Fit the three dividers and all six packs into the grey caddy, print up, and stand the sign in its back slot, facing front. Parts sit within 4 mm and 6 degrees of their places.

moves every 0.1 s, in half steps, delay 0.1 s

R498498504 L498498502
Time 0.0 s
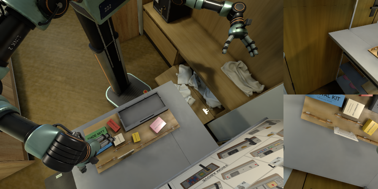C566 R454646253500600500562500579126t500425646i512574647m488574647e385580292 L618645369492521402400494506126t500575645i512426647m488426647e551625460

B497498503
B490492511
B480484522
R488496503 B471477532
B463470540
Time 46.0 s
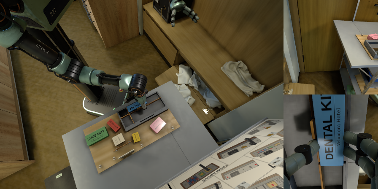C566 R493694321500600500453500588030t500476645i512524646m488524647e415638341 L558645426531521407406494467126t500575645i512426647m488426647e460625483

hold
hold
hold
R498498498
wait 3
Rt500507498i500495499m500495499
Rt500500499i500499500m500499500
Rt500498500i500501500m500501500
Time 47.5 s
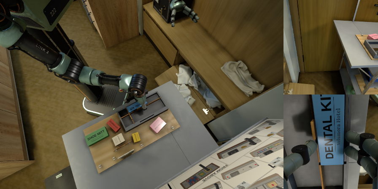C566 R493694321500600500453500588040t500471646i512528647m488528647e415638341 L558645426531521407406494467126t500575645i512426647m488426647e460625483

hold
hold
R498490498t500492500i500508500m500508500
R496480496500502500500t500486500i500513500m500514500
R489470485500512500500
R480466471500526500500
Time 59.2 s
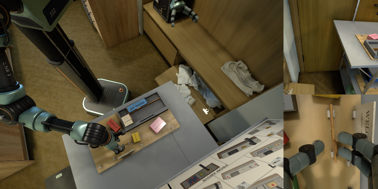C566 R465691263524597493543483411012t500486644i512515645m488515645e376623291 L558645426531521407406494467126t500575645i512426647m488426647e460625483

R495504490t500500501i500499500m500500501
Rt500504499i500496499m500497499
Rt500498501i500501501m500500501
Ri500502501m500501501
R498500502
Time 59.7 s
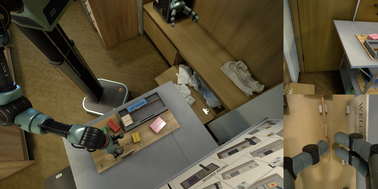C566 R465692261526596492543481411012t500486645i512514646m488515646e375623290 L558645426531521407406494467126t500575645i512426647m488426647e460625483

R498512502
R500524504t500499500
R500526502
R500526502
R498524500
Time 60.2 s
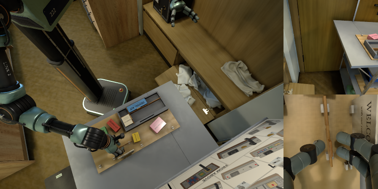C566 R465697261526596492543482411015t500484645i512515647m488515647e376625292 L558645426531521407406494467126t500575645i512426647m488426647e460625483

R498520502
R498514502
R496508500
R498502500
hold
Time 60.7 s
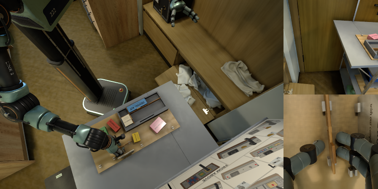C566 R465702261526596492543481411015t500484645i512515647m488515647e378627295 L558645426531521407406494467126t500575645i512426647m488426647e460625483

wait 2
Rt500505500i500495500m500495500
hold
Rt500505500i500495500m500495500
Rt500505500i500495500m500494500
Rt500505500i500495500m500495500
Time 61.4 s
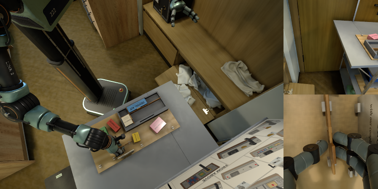C566 R465702261526596492543481411006t500488645i512511647m488511647e378627295 L558645426531521407406494467126t500575645i512426647m488426647e460625483

Rt500505500i500495500m500494500
Rt500503499i500498499m500496499
Rt500509495i500493496m500492496
Rt500515491i500488494m500487493
Rt500517491i500487494m500486493
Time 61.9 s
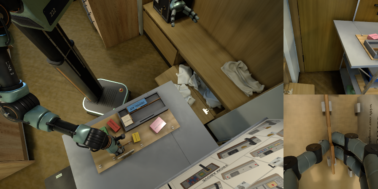C566 R465702261526596492543481411000t500491646i512508646m488508647e378627295 L558645426531521407406494467126t500575645i512426647m488426647e460625483

Rm500486493
hold
hold
R498488502
R498476502
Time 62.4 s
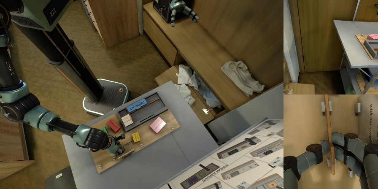C566 R465701261526596492543481411000t500492645i512507646m488507647e378627295 L558645426531521407406494467126t500575645i512426647m488426647e460625483

R498452502
R502434506500496500500
R515436523500480500500
R531452542500464500500
R550474563500446500500
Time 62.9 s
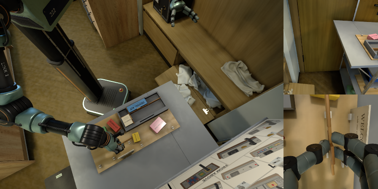C566 R468688266527596495555481418000t500492645i512507646m488507647e377623291 L558645426531521407406494467126t500575645i512426647m488426647e460625483

R563490580500434500500
R566496589500428500500
R566498589500428500500
R566498587500426500500
R566498587500426500500
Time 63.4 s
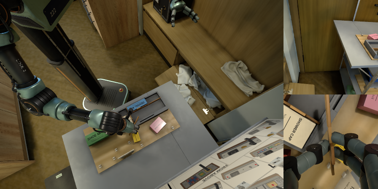C566 R485687287525596511591481462000t500492645i512507646m488507647e391632302 L558645426531521407406494467126t500575645i512426647m488426647e460625483

R566500589500426500500
R566504589500428500500
R563508580500432500500
R557510574500438500500
R538508555500454500500
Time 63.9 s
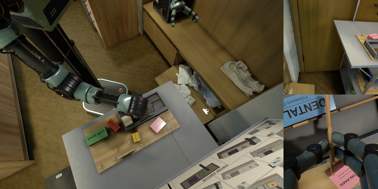C566 R504689312511596525593482532000t500492645i512507646m488507647e422632322 L558645426531521407406494467126t500575645i512426647m488426647e460625483

R520504529500474500500
R505500510500490500500
R498498502500498498500
hold
hold
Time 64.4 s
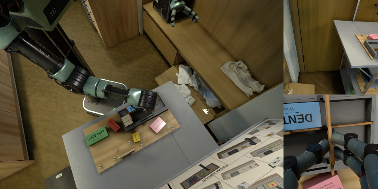C566 R507689317508596526588481543000t500492645i512507646m488507647e426631325 L558645426531521407406494467126t500575645i512426647m488426647e460626484

hold
hold
R498498498
R498498496
hold
hold
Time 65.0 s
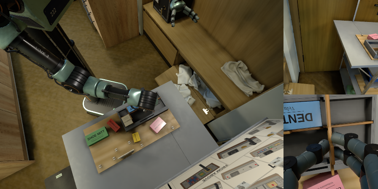C566 R507689316508596526589481543000t500492645i512507646m488507647e426631325 L558645426531521407406494467126t500575645i512426647m488426647e460625483

hold
R498502500498498506500
R498504500497496512500
R498508500495496508500
R496510500496498502500
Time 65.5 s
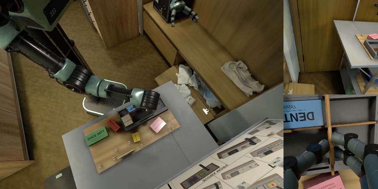C566 R507691316502597524588487545000t500492645i512507646m488507647e429629325 L558645426531521407406494467126t500575645i512426647m488426647e460625483

R496508500496500498500
R496506500
R496506500498500498500
R496506502
R496504504
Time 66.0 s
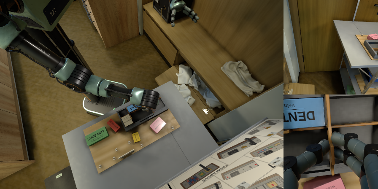C566 R507693316503598522588487545000t500492645i512507646m488507647e428630326 L558645426531521407406494467126t500575645i512426647m488426647e460625484

R498504502
R498504500504500502500
R498506498508500505500
hold
hold
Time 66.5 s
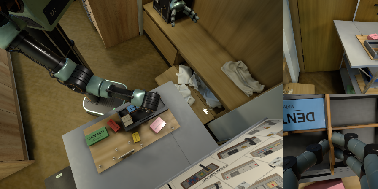C566 R507695316501597525589487545000t500492645i512507646m488507647e430629325 L558645426531521407406494467126t500575645i512426647m488426647e460625483

hold
hold
hold
R498502500
R498506500
